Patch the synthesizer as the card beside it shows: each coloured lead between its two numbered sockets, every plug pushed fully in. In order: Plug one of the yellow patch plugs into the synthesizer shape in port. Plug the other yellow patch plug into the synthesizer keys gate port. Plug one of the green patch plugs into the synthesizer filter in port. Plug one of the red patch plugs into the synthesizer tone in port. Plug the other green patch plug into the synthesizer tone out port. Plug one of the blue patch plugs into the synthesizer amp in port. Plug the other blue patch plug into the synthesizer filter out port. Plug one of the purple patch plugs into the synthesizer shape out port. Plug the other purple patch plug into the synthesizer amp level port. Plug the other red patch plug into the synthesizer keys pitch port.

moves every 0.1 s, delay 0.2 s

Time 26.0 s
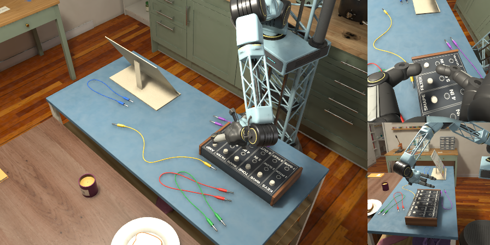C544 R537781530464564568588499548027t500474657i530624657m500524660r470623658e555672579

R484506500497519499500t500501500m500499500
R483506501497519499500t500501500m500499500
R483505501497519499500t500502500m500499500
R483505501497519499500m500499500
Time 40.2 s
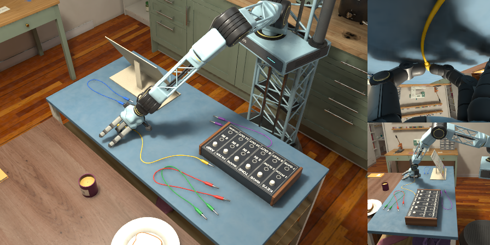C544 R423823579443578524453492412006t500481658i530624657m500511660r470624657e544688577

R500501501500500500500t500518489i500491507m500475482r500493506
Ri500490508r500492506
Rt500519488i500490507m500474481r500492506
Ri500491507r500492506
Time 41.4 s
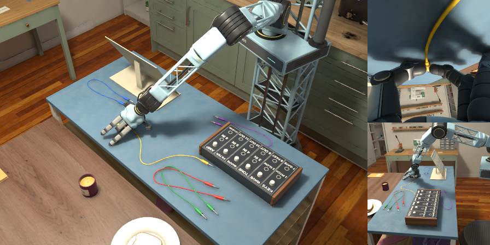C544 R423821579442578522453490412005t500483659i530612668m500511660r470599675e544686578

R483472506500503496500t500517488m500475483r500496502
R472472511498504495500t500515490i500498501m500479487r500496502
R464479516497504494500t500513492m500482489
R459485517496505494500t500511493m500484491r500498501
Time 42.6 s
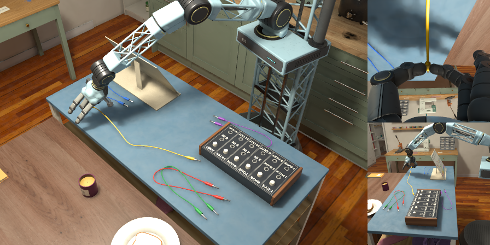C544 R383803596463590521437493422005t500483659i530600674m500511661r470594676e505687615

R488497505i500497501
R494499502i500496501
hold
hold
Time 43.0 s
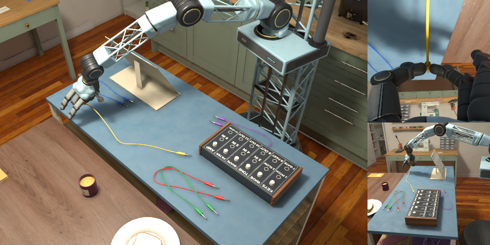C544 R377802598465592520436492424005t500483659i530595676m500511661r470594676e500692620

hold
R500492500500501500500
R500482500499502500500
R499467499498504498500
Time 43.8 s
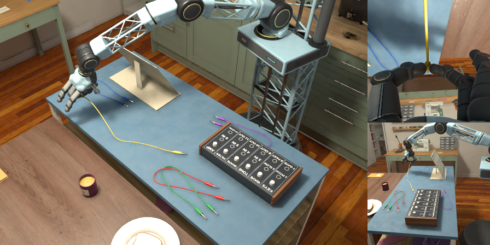C544 R378786597470594519429492430005t500483659i530594676m500511661r470594676e502684622

R545480481494513493500t500515490m500477484
R549487480493513493500t500516489m500475482
R550489479493513494500t500518488m500472480
R551490479493513495500
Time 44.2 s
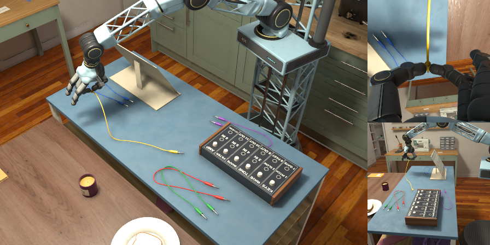C544 R396777590482597515417492445005t500483659i530595676m500511661r470594676e510670621

R552492479492513495500
R552494480492513495500
R551495480492513495500
R551495479492513495500
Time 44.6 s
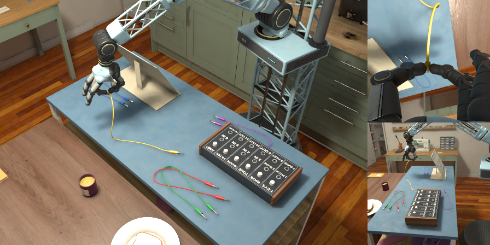C544 R418774582489599506408492462005t500483659i530595676m500511661r470594676e520656621

R551495479491513496500e526473501
R552496480491513497500t500517489i500499501m500474482
R552497480491512497500t500517488m500474480
R551497480491512497500t500518488i500499500m500473480
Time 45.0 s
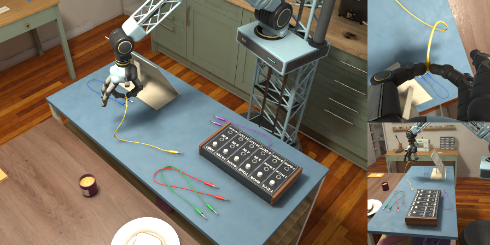C544 R439772573494600496402493480004t500483659i530595676m500511661r470594676e531644621

R551497481491513498500
R552497480492513499500t500517489m500474481r500499500
R552498480492513499500t500514491i500499500m500478485r500499501
R551499480491512499500t500516490i500500501m500476483
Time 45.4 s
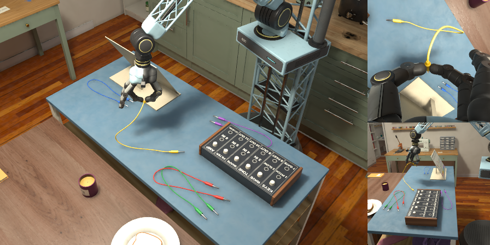C544 R460771565495599484400494499004t500483659i530594676m500511661r470594676e543634624

R551499481491512500500t500515490m500477483
R552498480491513501500t500512493i500497501m500482488r500496501
R553499479491513501500t500510494i500497501m500485490r500497501
R552500480491512501500t500511493i500499500m500482488r500499500
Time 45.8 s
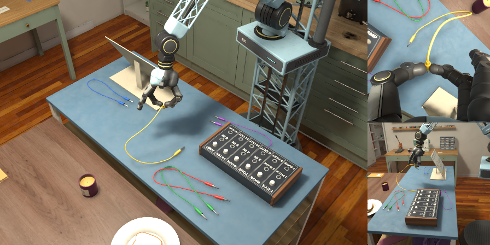C544 R485770555489595472402495521005t500483659i530592678m500511661r470591678e555626627

R551500481491512501500m500483489r500501500
R552500480492513502500i500502499m500482488r500502499
R552500479492513503500t500513492i500502499m500480486r500502499
R550501480492512503500t500515490i500502499m500477483r500502499
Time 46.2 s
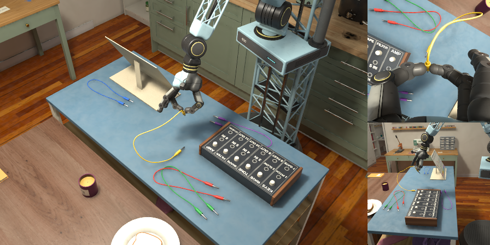C544 R503770548483591464407497537005t500483659i530592677m500511661r470592677e567620629

R546501482493511503500t500516489m500475482
R544502483493511503500t500515490m500476483
R544502482493510504500t500517489m500474481e529499489
R543503483494511504500t500518488m500473479e526500488
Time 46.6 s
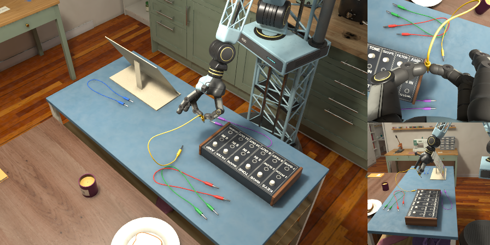C544 R523771540472586458415498552005t500483659i530594676m500511661r470594677e579618626

R546504482494511505500
R551506480493513506500r500501500
R554508479493513506500
R551512479494513506500
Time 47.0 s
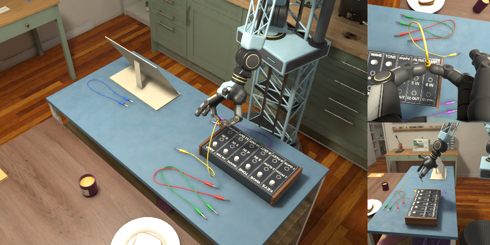C544 R541772533460580455424498566004t500483659i530594676m500511661r470594676e590619621

R545521482494513506500
R536529486494511506500e527528457
R520534492496508505500e518530459
R507532497497505503500
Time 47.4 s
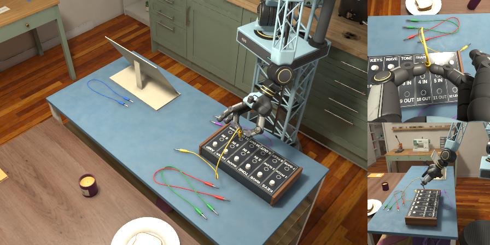C544 R560780526446572457438499578004t500483659i530594676m500511661r470595676e602627606

R499525501t500516489m500475482r500499500
R499515501499501501500t500513492i500497502m500480486r500496501
R500506500t500509494i500496502m500485490r500495502
Ri500498501m500486491r500499501
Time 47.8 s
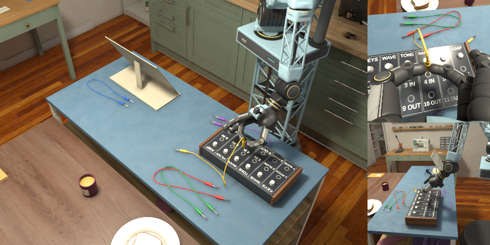C544 R561791525441569458442500581004t500483659i530594677m500511661r470593677e604635596

Ri500501499r500501500
Rr500503499
hold
hold
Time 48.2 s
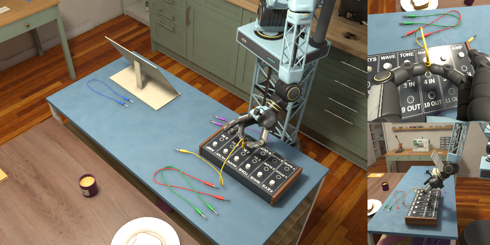C544 R562791525441569458442499581005t500483659i530592677m500511661r470593677e604636595

Ri500503499r500504498
Ri500514493r500516491
Ri500516491r500516491
Ri500516491r500516490
Ri500515490r500515489
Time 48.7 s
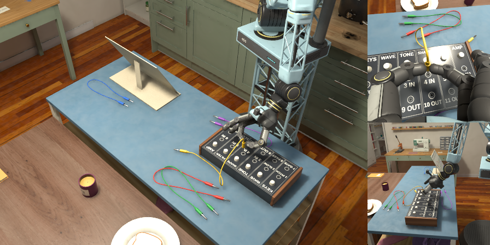C544 R562791525441569458442499581005t500483659i530604671m500511661r470606671e604635596

Ri500514490r500514490
Ri500512491
Ri500508493r500507494
Ri500504496
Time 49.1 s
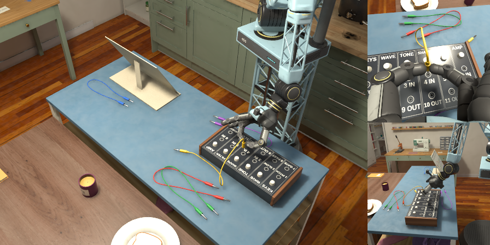C544 R562791525441569458442499581005t500483659i530622659m500511661r470623658e604635596

hold
hold
R500503503500500499500
R500507504499500499500
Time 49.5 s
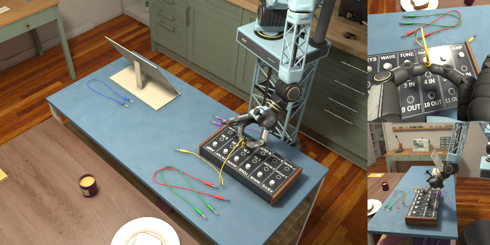C544 R562791525441569458442499581005t500483659i530621660m500511661r470626655e604635596

R500510504498500498500
R500510503498500498500
R500507502
R500505502499500500500
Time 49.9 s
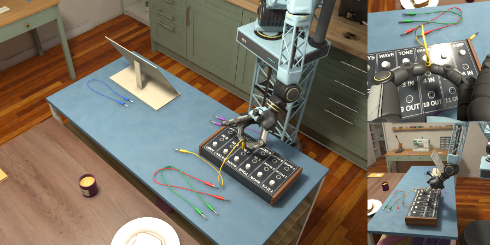C544 R562795526443570457442502581005t500483659i530621660m500511661r470626655e602637594

R500504501
R499504500
R499504500
R500504500
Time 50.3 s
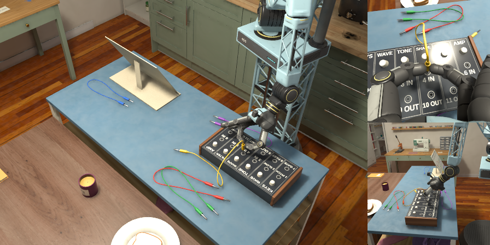C544 R562797527443569456442503581005t500483659i530621660m500511661r470626655e602639592

hold
hold
hold
R501501502
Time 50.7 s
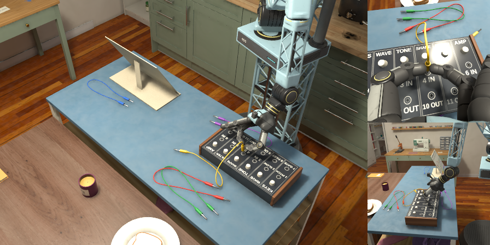C544 R562798527443569456442503581005t500483659i530621660m500511661r470626655e602640591

R503502503
R504502503
R504502503
R502503502
R501505501
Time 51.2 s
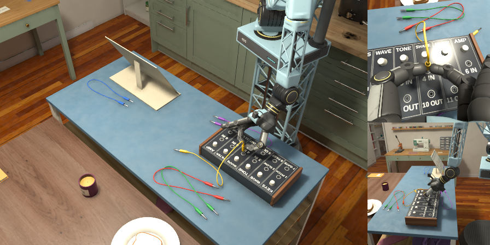C544 R563798528443569456442503581005t500483659i530621660m500511661r470626655e602640591

R500506500
R500507500
R499507500
R499507500
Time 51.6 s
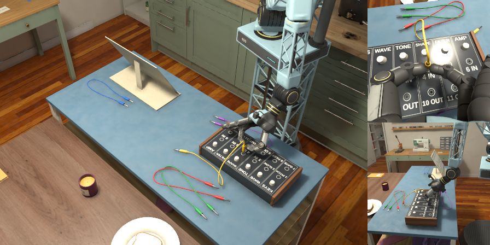C544 R563800528443569456442503581005t500483659i530621660m500511661r470626655e602641589

hold
hold
hold
hold
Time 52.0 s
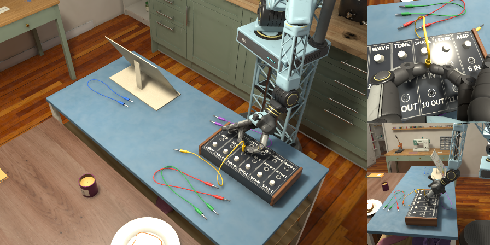C544 R563802528443569456442503581005t500483659i530621660m500511661r470626655e602643588

hold
hold
R500501500t500505497i500503497m500493496
Rt500501500i500501500m500499500
R500500499t500499500m500501500
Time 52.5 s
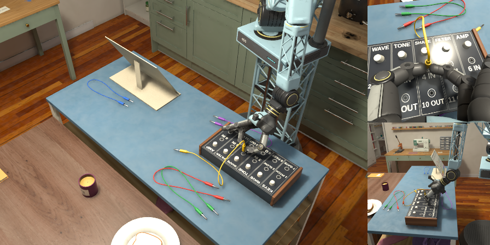C544 R563802528443569456442503581005t500483659i530620661m500511661r470626655e602643588

Ri500501499
Rt500498500m500502500
R500500501t500496500i500502499m500505500r500499501
Rt500494499i500502498m500508499
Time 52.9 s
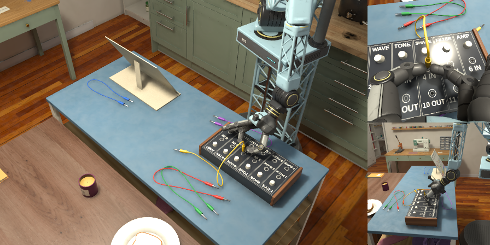C544 R563802528443569456442503581007t500482659i530621660m500512661r470626655e602643588

Ri500502498m500507499
Rr500499501
Rt500499500i500505496
hold
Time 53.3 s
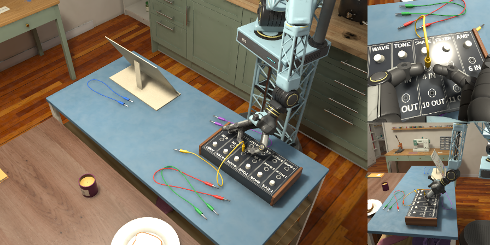C544 R563802528443569456442503581019t500477658i530621661m500520660r470625656e602643588

Ri500503497
hold
R500499500
R499495499
R496488498
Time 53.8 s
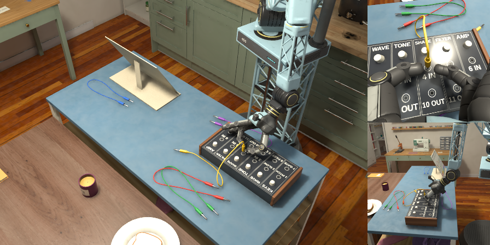C544 R563802528443569456442503581020t500477658i530624657m500521660r470625657e602643588

R494483497
R495483498
R497489499
R499495499
